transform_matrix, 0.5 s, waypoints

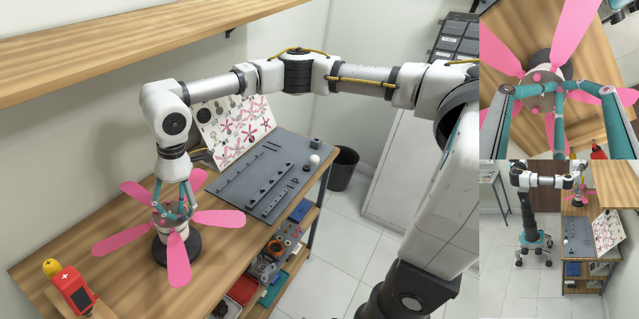R 524 154 966, 4 3 -100, -50 86 0, 6, tips 0 -9 198, 8 5 199, -9 5 199. Base. Camera 95 470 1544, 47 -63 -61, -80 -60 0
matrix: -0.863 -0.503 0.044 0.524 -0.502 0.865 0.027 0.154 -0.052 0.001 -0.999 0.966; gripper: 0.006; thumb: 0.000 -0.009 0.198; index: 0.008 0.005 0.199; middle: -0.009 0.005 0.199
base: 0.000 0.000 0.000

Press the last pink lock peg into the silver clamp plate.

matrix: -0.863 -0.503 0.043 0.524 -0.503 0.864 0.025 0.153 -0.049 0.000 -0.999 0.949; gripper: 0.035; thumb: 0.000 0.014 0.188; index: -0.025 -0.013 0.181; middle: 0.025 -0.014 0.180
